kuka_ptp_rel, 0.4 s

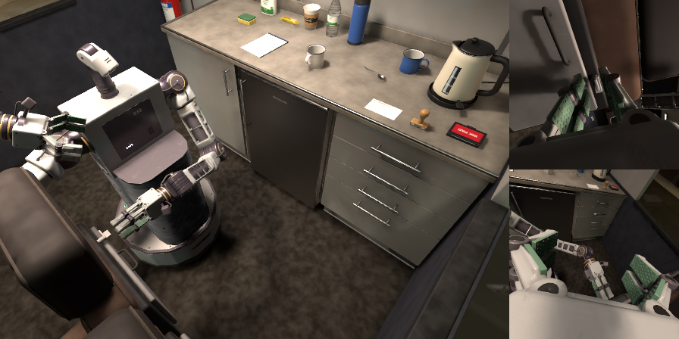R joints 76 73 -11 125 -55 84 7, 347 -212 1174, 46 73 -51, 86 -51 5, 112. L joints 35 0 -46 104 -103 42 54, 458 -280 910, 3 -100 7, 2 7 100, 27. Torso joints 88. Camera 1120 -311 1723, -47 44 -76, 73 68 -7

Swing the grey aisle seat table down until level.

R: PTP_REL {A1 0.43, A2 -0.29, A3 -0.31, A4 -0.14, A5 -0.16, A6 0.19, A7 0.16}
L: PTP_REL {A1 -1.36, A2 1.84, A3 -1.81, A4 -0.44, A5 6.77, A6 -8.53, A7 -6.50}
SET_torso({t1 -0.9})
